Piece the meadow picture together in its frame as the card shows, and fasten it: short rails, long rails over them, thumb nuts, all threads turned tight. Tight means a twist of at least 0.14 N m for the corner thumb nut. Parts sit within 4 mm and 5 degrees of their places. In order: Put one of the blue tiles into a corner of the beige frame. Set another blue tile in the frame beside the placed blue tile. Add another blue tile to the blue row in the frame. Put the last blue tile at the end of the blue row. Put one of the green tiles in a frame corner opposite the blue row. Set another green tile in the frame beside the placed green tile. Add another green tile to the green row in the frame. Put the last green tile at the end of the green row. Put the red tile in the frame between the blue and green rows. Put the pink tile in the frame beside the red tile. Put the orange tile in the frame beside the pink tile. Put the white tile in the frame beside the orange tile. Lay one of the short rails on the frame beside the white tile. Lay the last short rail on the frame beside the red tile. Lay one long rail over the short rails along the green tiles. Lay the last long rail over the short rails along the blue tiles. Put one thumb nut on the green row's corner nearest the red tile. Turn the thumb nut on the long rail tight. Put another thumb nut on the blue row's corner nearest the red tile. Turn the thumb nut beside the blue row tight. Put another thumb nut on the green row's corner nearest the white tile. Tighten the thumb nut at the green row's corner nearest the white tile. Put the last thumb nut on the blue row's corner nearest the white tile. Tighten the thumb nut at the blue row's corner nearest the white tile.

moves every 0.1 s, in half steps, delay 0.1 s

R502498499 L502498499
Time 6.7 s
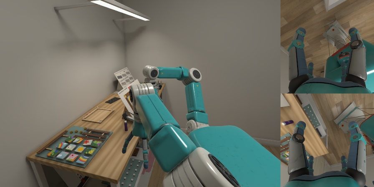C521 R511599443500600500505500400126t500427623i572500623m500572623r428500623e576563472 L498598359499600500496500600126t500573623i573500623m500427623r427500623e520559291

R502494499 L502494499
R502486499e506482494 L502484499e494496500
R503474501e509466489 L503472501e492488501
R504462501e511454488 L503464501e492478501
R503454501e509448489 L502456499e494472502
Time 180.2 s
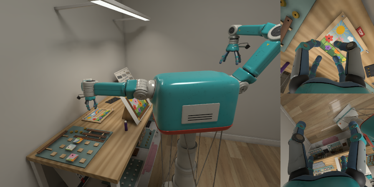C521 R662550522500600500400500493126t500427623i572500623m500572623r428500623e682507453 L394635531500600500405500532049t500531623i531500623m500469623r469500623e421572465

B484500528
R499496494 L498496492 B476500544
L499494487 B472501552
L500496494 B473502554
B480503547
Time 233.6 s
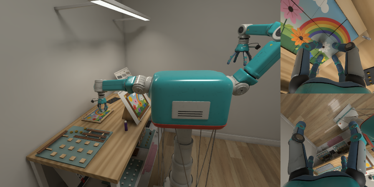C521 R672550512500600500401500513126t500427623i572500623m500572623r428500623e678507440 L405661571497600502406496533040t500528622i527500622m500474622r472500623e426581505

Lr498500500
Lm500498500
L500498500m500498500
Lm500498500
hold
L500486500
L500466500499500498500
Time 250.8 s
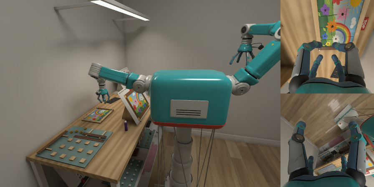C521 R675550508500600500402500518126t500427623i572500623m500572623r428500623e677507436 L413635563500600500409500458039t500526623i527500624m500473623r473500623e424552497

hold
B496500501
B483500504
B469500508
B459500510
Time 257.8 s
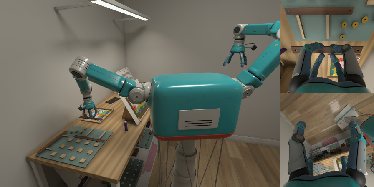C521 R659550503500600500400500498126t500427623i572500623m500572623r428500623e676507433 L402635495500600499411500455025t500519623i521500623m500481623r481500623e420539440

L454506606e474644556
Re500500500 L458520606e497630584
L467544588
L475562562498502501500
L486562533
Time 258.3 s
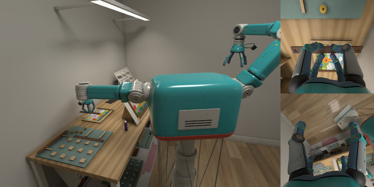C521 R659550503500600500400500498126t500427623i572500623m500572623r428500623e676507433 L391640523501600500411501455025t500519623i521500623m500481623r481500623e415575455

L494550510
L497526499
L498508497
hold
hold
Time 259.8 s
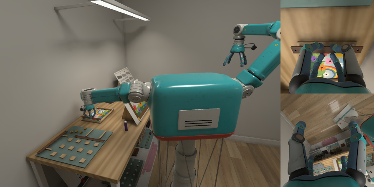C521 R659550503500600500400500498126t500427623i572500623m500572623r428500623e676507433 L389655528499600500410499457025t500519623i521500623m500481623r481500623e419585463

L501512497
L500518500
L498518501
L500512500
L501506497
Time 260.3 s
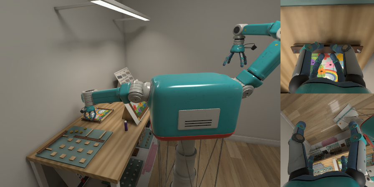C521 R659550503500600500400500498126t500427623i572500623m500572623r428500623e676507433 L389659528499600500410499457025t500519623i521500623m500481623r481500623e420587464

hold
hold
L500498500
hold
hold
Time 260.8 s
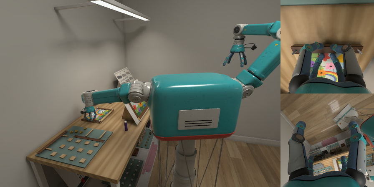C521 R659550503500600500400500498126t500427623i572500623m500572623r428500623e676507433 L389660528499600500410499457025t500519623i521500623m500481623r481500623e420588464

Lt500494497i490500496m500509496r509500496
Lt500500499i496500498m500503498r503500498
Lt500505500i503500500m500496500r496500500
Lt500507500i505500500m500493500r493500500
Lt500507500i506500500m500492500r492500500
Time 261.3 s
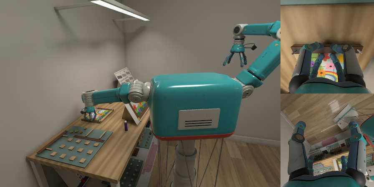C521 R659550503500600500400500498126t500427623i572500623m500572623r428500623e676507433 L389660528499600500410499457026t500520623i522500623m500480623r481500623e420588464

Lt500504500i504500500m500495500r495500500
hold
hold
hold
hold
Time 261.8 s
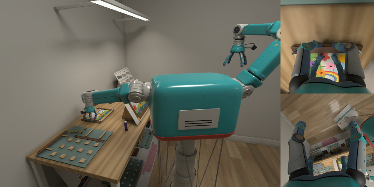C521 R659550503500600500400500498126t500427623i572500623m500572623r428500623e676507433 L389660528499600500410499457040t500527623i527500623m500474623r474500623e420588464

L499476498
L501450497
L503422489
L507408475
L512410448499498498500
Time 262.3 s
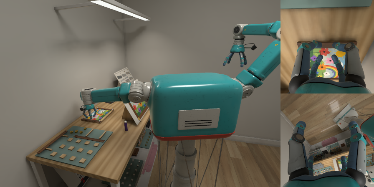C521 R659550503500600500400500498126t500427623i572500623m500572623r428500623e676507433 L389651527499600500410499457040t500527623i527500623m500474623r474500623e418582461

L519426420
L527454400
L532478390
L534492385
L534498385
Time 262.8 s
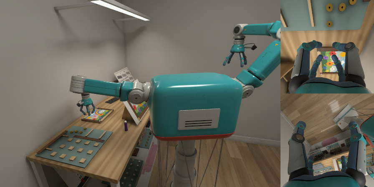C521 R659550503500600500400500498126t500427623i572500623m500572623r428500623e676507433 L394635506499600500410499456040t500527623i527500623m500473623r474500623e415555441

L530504387499498498500
L527512389
L522532400501498497500
L518552421
L511556455
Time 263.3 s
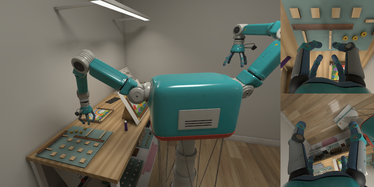C521 R659550503500600500400500498126t500427623i572500623m500572623r428500623e676507433 L402639476500600501411500454040t500527623i527500623m500473623r474500623e427528439

L505548484
L501526497
hold
hold
hold
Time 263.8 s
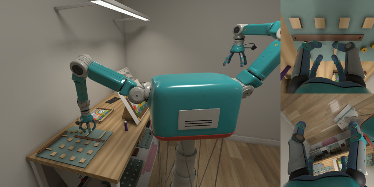C521 R659550503500600500400500498126t500427623i572500623m500572623r428500623e676507433 L404649470500600500411500454040t500527623i527500623m500473623r474500623e424533440

hold
hold
L499498498
hold
hold
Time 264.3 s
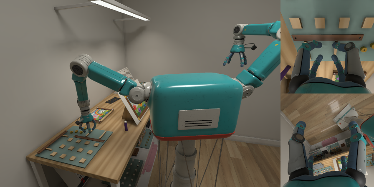C521 R659550503500600500400500498126t500427623i572500623m500572623r428500623e676507433 L404649470500600500411500454040t500527623i527500623m500473623r474500623e424533440

hold
L498512492500498500500
L496528484
L494542481
L492548482
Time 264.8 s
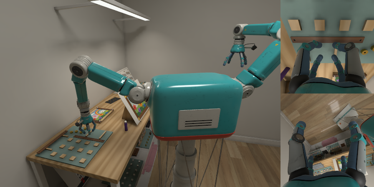C521 R659550503500600500400500498126t500427623i572500623m500572623r428500623e676507433 L403652469500600500411500454040t500527623i527500623m500473623r474500623e423535440

L495540487
L499528494
L499514498
hold
Lr498500501
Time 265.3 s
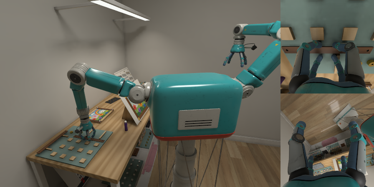C521 R659550503500600500400500498126t500427623i572500623m500572623r428500623e676507433 L402662466500600501411500454040t500527623i527500623m500473623r475500622e419543439

hold
Lt500497500i496500500m500504500r502500501
Lt500489500i489500500m500511500r509500501
Lt500497499i495500499m500505499r504500499
Lt500493497i489500496m500510496r510500496
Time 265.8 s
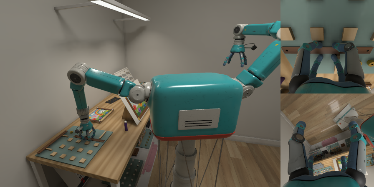C521 R659550503500600500400500498126t500427623i572500623m500572623r428500623e676507433 L402662466500600501411500454034t500524623i524500623m500476623r477500623e419543439

Lt500497498i493500497m500507497r507500497
Lt500493498i489500496m500510496r510500496
hold
hold
hold
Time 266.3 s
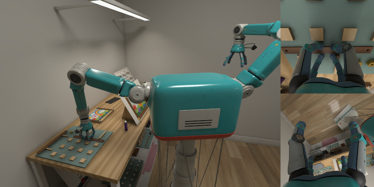C521 R659550503500600500400500498126t500427623i572500623m500572623r428500623e676507433 L402662466500600500411500454026t500519622i521500623m500480622r480500622e419543439

L500478500
L500454500
L497426504
L491408505e536432491
L470404508e530446481
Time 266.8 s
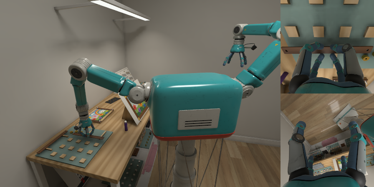C521 R659550503500600500400500498126t500427623i572500623m500572623r428500623e676507433 L402653466500600500411500454026t500519622i521500623m500480622r480500622e423535440

L451414511
L440444515
L441474517
L463494512
hold
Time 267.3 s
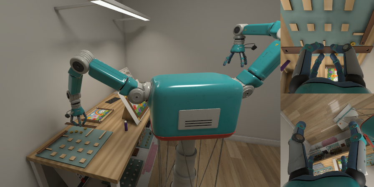C521 R659550503500600500400500498126t500427623i572500623m500572623r428500623e676507433 L390635470500600500411500454026t500519622i521500623m500480622r480500622e426529436

hold
L501496497
B501500499
B509500492
B524500478
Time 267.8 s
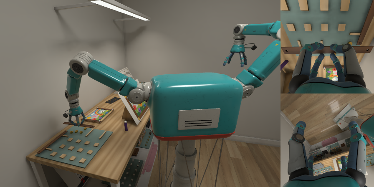C521 R659550503500600500400500498126t500427623i572500623m500572623r428500623e676507433 L388635470500600500411500454026t500519622i521500623m500480622r480500622e426529436

L501498511 B538499464
R503504517 L503500517 B547499454
B551500449
B548499449
B539498460
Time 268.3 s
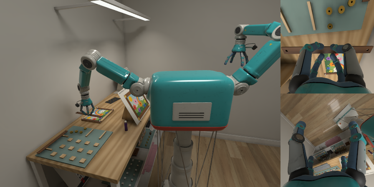C521 R668550512500600500400500510126t500427623i572500623m500572623r428500623e677507440 L395635512500600500407500465026t500519622i521500623m500480622r480500622e428529473

R503498498 B525497477
hold
R495494488 L497496487
hold
hold
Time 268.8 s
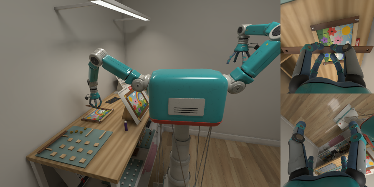C521 R673550513500600500402500518126t500427623i572500623m500572623r428500623e676507441 L401635536500600500404500472026t500519622i521500623m500480622r480500622e431529496

hold
hold
hold
hold
L499498498
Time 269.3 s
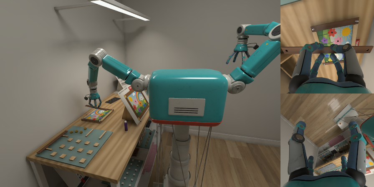C521 R672550515500600500402500518126t500427623i572500623m500572623r428500623e676507442 L400635535500600500404500472026t500519622i521500623m500480622r480500622e431529495

hold
L498498504 B500500500
L494500505
L486502512500502500500
L480504520500508500500
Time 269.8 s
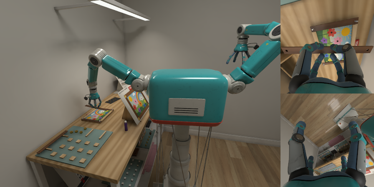C521 R673550514500600500402500518126t500427623i572500623m500572623r428500623e676507442 L400635536500600500404500472026t500519622i521500623m500480622r480500622e430530495

L477506525500520500500
L472506532500538500500
L467508536500554500500
L462510538500566500500
L461512541500574500500
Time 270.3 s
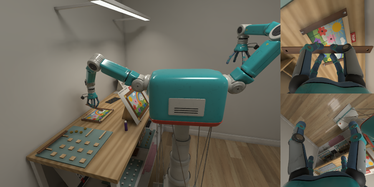C521 R673550514500600500402500518126t500427623i572500623m500572623r428500623e676507442 L393638543500600500400500499026t500519622i521500623m500480622r480500622e426539497

L460514542500580500500
L460516542502580499500
L462522538500578500500
L466526534501574502500
L472528529500564500500
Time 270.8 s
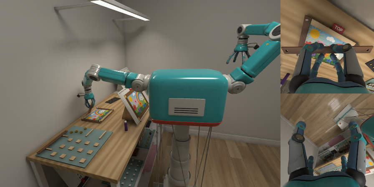C521 R672550514500600500402500517126t500427623i572500623m500572623r428500623e676507442 L382642555500600500424500565026t500519622i521500623m500480622r480500622e421558502

L477530522500550500500
L486530515500532500500
L499502498497500497500
hold
hold
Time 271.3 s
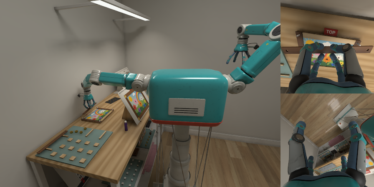C521 R672550514500600500402500517126t500427623i572500623m500572623r428500623e676507442 L379646558499600500443500582026t500520622i521500623m500480622r481500622e421565505

L502498499500502497500
hold
L504492499
L519478494
L541468486500502500500
